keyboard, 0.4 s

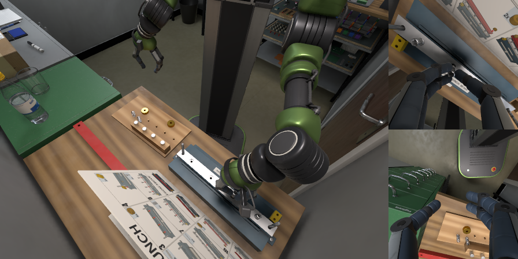R -179 500 678, 0 100 0, 96 0 -27, 44, tips 0 -31 145, 12 30 147, -12 30 147. L 116 505 154, 5 100 -1, -99 5 14, 3, tips 0 11 145, 12 -10 147, -12 -9 147. Base. Camera 604, 1 82 58, 100 -2 0

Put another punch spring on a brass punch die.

L> f9 w3 k5 x3
